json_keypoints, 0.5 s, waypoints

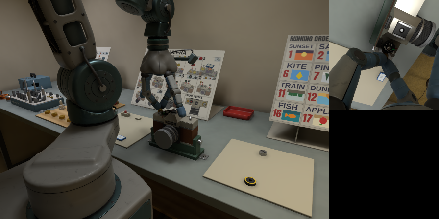R 392 61 142, 0 0 -100, -94 34 0, 0, tips 0 -8 157, 108 0 151, 0 7 157, -107 0 151. Base. Camera -90 -313 350, 75 56 -35, 59 -81 -3
{"arm": {"points": [391.7, 60.5, 261.9, 400.9, 57.5, 141.9, 382.1, 64.3, 142.0], "thumb": [0.0, -7.6, 156.5], "index": [107.6, 0.0, 150.7], "middle": [0.0, 7.5, 156.8], "ring": [-106.9, 0.0, 150.6]}, "base": [0.0, 0.0, 0.000]}

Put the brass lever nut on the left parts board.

{"arm": {"points": [392.0, 60.8, 261.5, 405.8, 56.1, 141.4, 377.8, 66.5, 141.5], "thumb": [0.0, -14.5, 157.2], "index": [124.0, 0.0, 138.2], "middle": [0.0, 15.0, 157.5], "ring": [-123.8, 0.0, 138.3]}, "base": [-0.1, 0.0, 0.000]}
